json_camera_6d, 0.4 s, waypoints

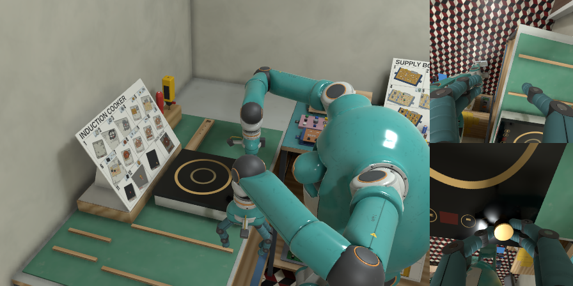R 129 92 1469, 5 80 60, 6 -60 80, 19, tips 0 -17 142, 12 20 145, -12 18 146. L 72 251 1026, 0 81 58, -99 -10 14, 70, tips 0 44 146, 12 -43 147, -12 -43 147. Base. Camera 976, 1 -83 -55
{"right": {"position": [0.129, 0.092, 1.469], "rotation": [-0.997, 0.003, 0.078, 0.061, -0.599, 0.799], "gripper": 0.019, "thumb": [0.000, -0.017, 0.142], "index": [0.012, 0.020, 0.145], "middle": [-0.012, 0.018, 0.146]}, "left": {"position": [0.072, 0.251, 1.026], "rotation": [-0.168, 0.571, -0.804, -0.986, -0.099, 0.136], "gripper": 0.070, "thumb": [0.000, 0.044, 0.146], "index": [0.012, -0.043, 0.147], "middle": [-0.012, -0.043, 0.147]}, "base": [0.000, 0.000, 0.000]}

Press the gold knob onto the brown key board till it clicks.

{"right": {"position": [0.129, 0.089, 1.470], "rotation": [-0.996, 0.015, 0.089, 0.062, -0.599, 0.798], "gripper": 0.007, "thumb": [0.000, -0.017, 0.142], "index": [0.012, 0.019, 0.145], "middle": [-0.012, 0.017, 0.145]}, "left": {"position": [0.070, 0.250, 1.027], "rotation": [-0.170, 0.571, -0.803, -0.985, -0.101, 0.137], "gripper": 0.070, "thumb": [0.000, 0.045, 0.146], "index": [0.012, -0.043, 0.146], "middle": [-0.012, -0.042, 0.146]}, "base": [0.000, 0.000, 0.000]}
